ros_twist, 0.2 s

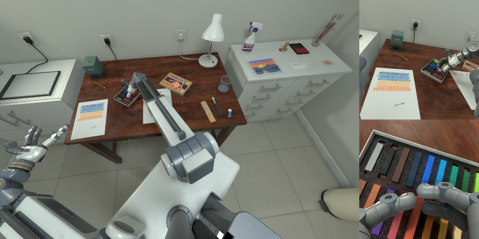R 722 -361 777, 58 16 -80, 44 -89 14, 2, tips 0 -11 129, 12 6 130, -12 10 131. L 600 85 1038, 59 -79 -17, -78 -61 17, 126, tips 0 75 145, 12 -74 147, -12 -74 147. Camera 2 -53 1575, 30 -39 -87, -79 -61 0

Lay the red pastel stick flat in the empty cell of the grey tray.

right_twist: {linear: {x: 0.002, y: -0.006, z: -0.007}, angular: {x: -0.03, y: 0.02, z: -0.01}}
right_gripper: {position: 0.000}
right_thumb: {thumb_x: 0.000, thumb_y: 0.000, thumb_z: 0.000}
right_index: {index_x: 0.000, index_y: 0.000, index_z: 0.000}
right_middle: {middle_x: 0.000, middle_y: 0.000, middle_z: 0.000}
left_twist: {linear: {x: 0.000, y: 0.000, z: 0.000}, angular: {x: 0.00, y: 0.00, z: 0.00}}
left_gripper: {position: 0.126}
left_thumb: {thumb_x: 0.000, thumb_y: 0.000, thumb_z: 0.000}
left_index: {index_x: 0.000, index_y: 0.000, index_z: 0.000}
left_middle: {middle_x: 0.000, middle_y: 0.000, middle_z: 0.000}
